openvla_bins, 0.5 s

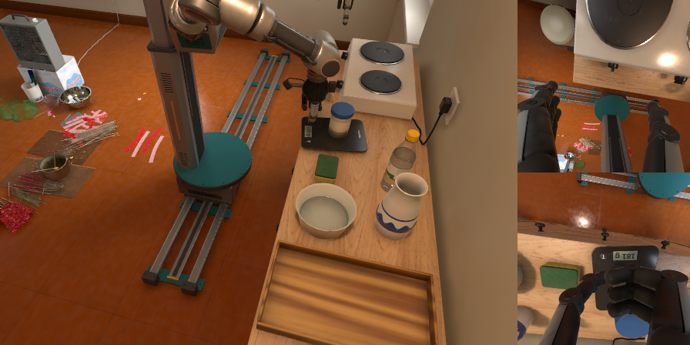R 166 -173 1102, 0 68 73, 4 -73 68, 0, tips 0 -1 144, 23 11 109, 0 13 110, -23 11 108. L 351 -649 1415, 0 68 73, -15 72 -67, 126, tips 0 76 145, 23 -74 147, 0 -74 147, -23 -74 147. Base. Camera 809, 0 -68 -73

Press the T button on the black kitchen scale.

129 159 161 126 128 128 0 128 129 129 128 128 128 128 127 127 128 128 128 128 128 128 128 128 128 255 128 128 128 128 128 128 128 128 128 128 128 128 128 128 128
